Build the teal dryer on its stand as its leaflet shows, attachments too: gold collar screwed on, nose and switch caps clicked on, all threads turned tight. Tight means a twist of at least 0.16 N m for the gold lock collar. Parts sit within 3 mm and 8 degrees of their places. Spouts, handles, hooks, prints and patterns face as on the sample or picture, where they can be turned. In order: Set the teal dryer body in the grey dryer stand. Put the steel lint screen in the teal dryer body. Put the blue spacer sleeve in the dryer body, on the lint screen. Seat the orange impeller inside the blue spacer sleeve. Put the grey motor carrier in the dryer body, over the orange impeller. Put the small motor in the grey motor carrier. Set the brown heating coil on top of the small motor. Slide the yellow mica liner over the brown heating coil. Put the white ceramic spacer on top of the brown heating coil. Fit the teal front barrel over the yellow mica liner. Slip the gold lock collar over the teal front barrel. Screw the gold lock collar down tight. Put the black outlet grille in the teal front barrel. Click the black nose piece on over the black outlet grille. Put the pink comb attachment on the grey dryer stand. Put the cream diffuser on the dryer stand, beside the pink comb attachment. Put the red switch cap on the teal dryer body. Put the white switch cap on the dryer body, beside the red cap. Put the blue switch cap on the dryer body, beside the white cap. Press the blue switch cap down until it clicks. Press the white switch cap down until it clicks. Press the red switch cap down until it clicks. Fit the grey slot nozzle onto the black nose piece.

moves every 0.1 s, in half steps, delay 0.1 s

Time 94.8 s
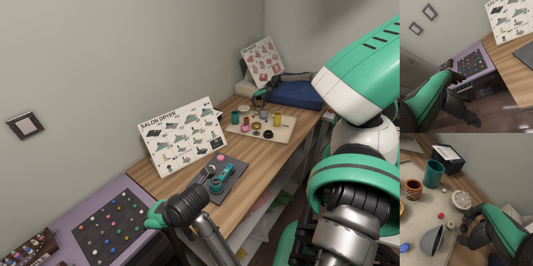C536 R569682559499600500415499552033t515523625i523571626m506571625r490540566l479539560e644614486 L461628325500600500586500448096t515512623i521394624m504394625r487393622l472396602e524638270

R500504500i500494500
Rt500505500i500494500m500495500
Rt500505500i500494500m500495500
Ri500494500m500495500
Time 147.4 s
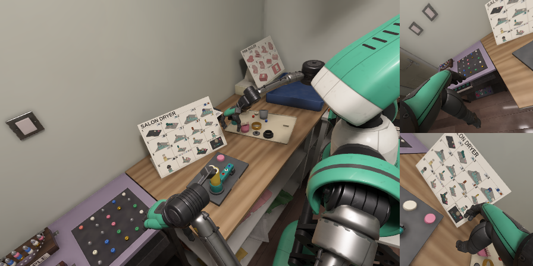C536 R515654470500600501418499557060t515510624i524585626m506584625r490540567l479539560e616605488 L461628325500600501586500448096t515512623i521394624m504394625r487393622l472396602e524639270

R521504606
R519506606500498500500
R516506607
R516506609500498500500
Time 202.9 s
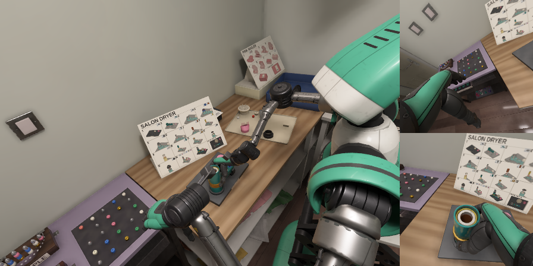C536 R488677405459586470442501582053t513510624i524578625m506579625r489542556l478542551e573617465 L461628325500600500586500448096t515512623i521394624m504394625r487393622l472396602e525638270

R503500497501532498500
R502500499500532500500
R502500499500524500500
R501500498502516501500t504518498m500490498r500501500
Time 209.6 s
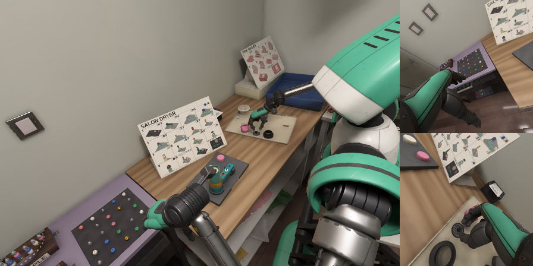C536 R554684501499600500404499529020t515529624i523564626m507564625r490541566l478539559e658610481 L461628325500600500586500448096t515512623i521394624m504394625r487393622l472396602e525638270

hold
R498512501500498500500
R498526501
R498530501
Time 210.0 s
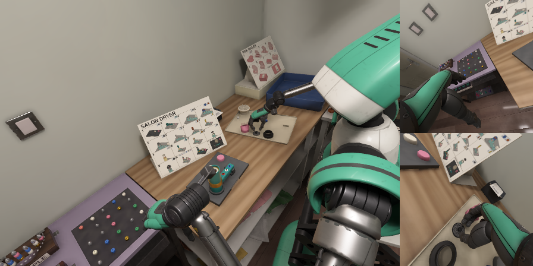C536 R554687501499600500404499528020t515529624i523564626m507564625r490541566l478539559e657611481 L461628325500600500586500448096t515512623i521394624m504394625r487393622l472396602e525638270

R499524502
hold
R501504498
hold
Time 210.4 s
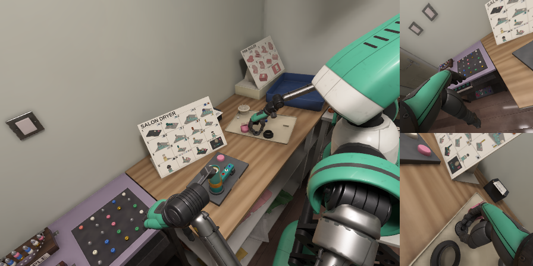C536 R554690502499600500404499528020t515529624i523564626m507564625r490541566l478539559e656611482 L461628325500600500586500448096t515512623i521394624m504394625r487393622l472396602e525638270

R500500500
Rt500502500i500495499m500497500
Rt500504500i500493499m500495500
R500502500t500504500
Rt500504500i500495500m500495500
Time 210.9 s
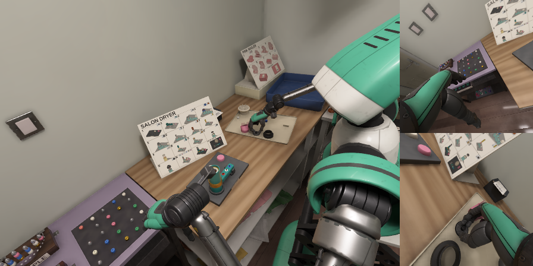C536 R554691502499600500404499528013t515532624i524559625m507561625r490541566l478539559e655611482 L461628325500600500586500448096t515512623i521394624m504394625r487393622l472396602e525638270

Rt500504500i500496500m500495500
Rt500504500i500496500m500495500
Rt500504500i500495500m500495500
Rt500501500m500499500
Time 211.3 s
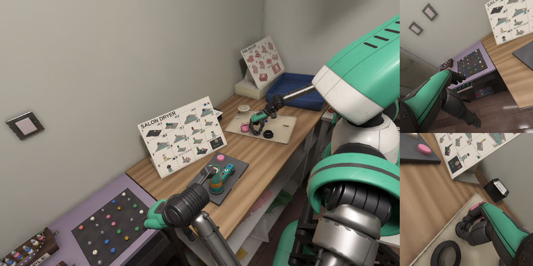C536 R554691502499600500404499528006t515535624i524555625m507556625r490541566l478539559e655611482 L461628325500600500586500448096t515512623i521394624m504394625r487393622l472396602e525638270

Rt500505498i499499499m499498498r500500499
Rt500507498m499498498r500500497l501500497
Rt501509498i499498499m500496499
Rt501507498i500496499m500496499r500500497
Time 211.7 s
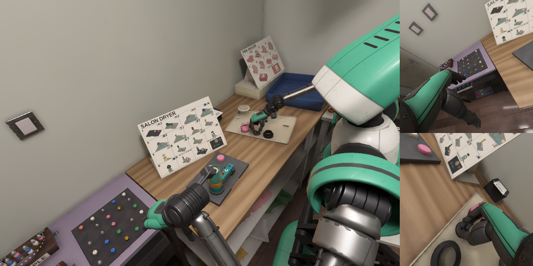C536 R554691502499600500404499528004t515536624i523555625m506556625r490541565l479539558e655611482 L461628325500600500586500448096t515512623i521394624m504394625r487393622l472396602e525638270

Rr500500497l500500498
Rt500506498m500495498l500500498
Rr500500497
R500498500r500501498l500501498
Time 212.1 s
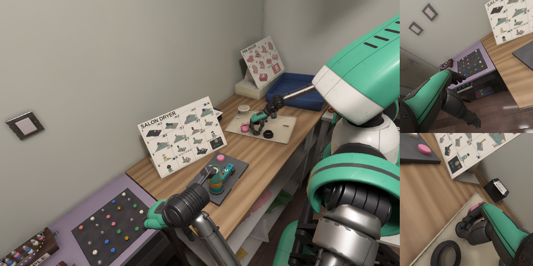C536 R554691502499600500404499528003t516536624i524553625m506555626r490540562l479539556e655611482 L461628325500600500586500448096t515512623i521394624m504394625r487393622l472396602e525638270

R500486500
R498472499
R491458487
R481448472500502500500
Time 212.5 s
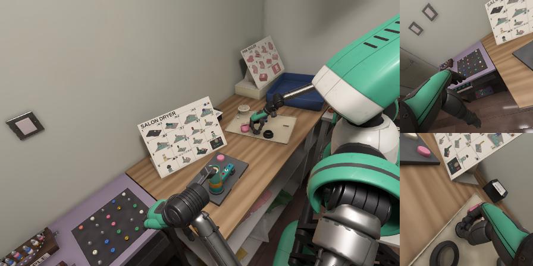C536 R554688502499600500404499528003t515536624i524553625m507555626r490541560l479540554e656611482 L461628325500600500586500448096t515512623i521394624m504394625r487393622l472396602e525638270

R467444451501504498500
R453446432501506498500
R448452422498506499500
R445458417498506499500e446494520
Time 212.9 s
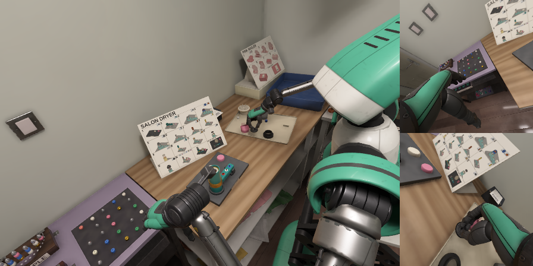C536 R547677492499600501405499531003t515536624i524553625m507555626r490541560l479540554e654610483 L461628325500600500586500448096t515512623i521394624m504394625r487393622l472396602e525638270

R444462415500506500500e434490520
R442466414500508500500e423490519
R444470413500508500500e416492515
R444468415500506500500e412492509
